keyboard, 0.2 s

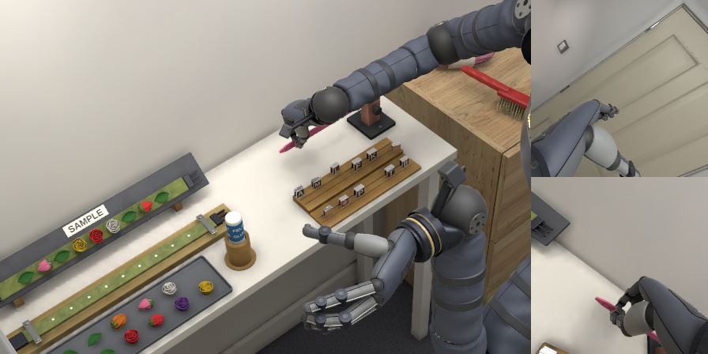R -53 1397 1419, -2 100 8, -57 -8 81, 0, tips 17 39 124, 16 57 125, 7 45 63, -10 43 56, -22 41 51. L -22 877 662, -100 -8 3, 3 -6 100, 96, tips 15 12 123, 21 -106 124, 4 -106 125, -13 -107 122, -28 -104 102. Base. Camera 1486, -7 73 68, 100 9 0

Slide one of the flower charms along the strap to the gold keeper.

R> d31 w23
